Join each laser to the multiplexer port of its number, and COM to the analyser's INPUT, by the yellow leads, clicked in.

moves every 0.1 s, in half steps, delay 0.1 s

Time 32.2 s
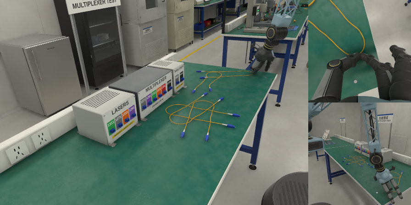C527 R652645614481592534579494561000t500493674i530594676m500508677r470594676e682469564

R504502498
hold
hold
R498486499
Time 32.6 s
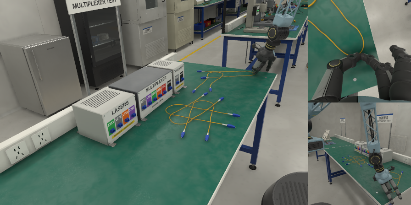C527 R653645614481592534579494561000t500493674i530594676m500508677r470594676e683469564

R495466496500498497500
R482436490501496496500
R464422481501492493500
R443426472500488490500
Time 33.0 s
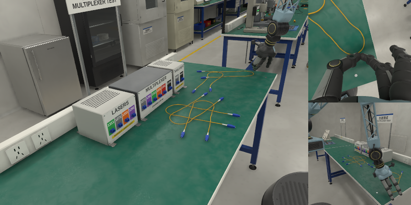C527 R650634612482592534577492563000t500493674i530594676m500508677r470594676e678459557

R431442464500486487500t500530481i500497502m500452465r500497501e413446445
R419456460500486487500t500525485i500491503m500459472r500491503e405458446
R405466451502482488500t500520489i500491503m500466479r500491503e399466446
R392474443502480491500t500514492i500491503m500474485r500491503e398476445
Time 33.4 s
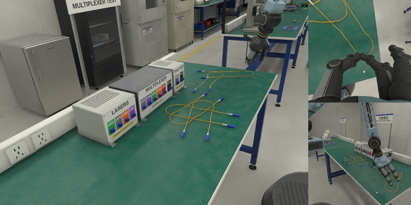C527 R634624605486594533569486571000t500492674i530587679m500508677r470587679e660450546

R381484437499478494500t500508495i500491503m500482491r500491503e408484451
R381492437500476497500t500503498i500491503m500491496r500491503
R380500436500476500500t500498500i500498501m500500499r500498501
R380508436499476502500t500498500i500513495m500501500r500513495
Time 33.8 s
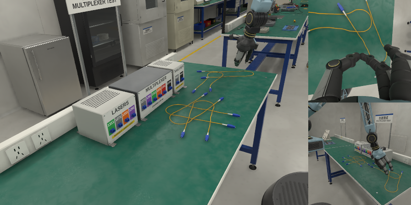C527 R610622592484594531557484581000t500490674i530579682m500509677r470579682e643448537

R381516437497476503500i500522492r500522492
R384526439496476505500i500522491r500523491
R389540443494474511500t500514493i500517492m500478488r500517492
R395554448491474514500t500494501i500527482m500504501r500526482
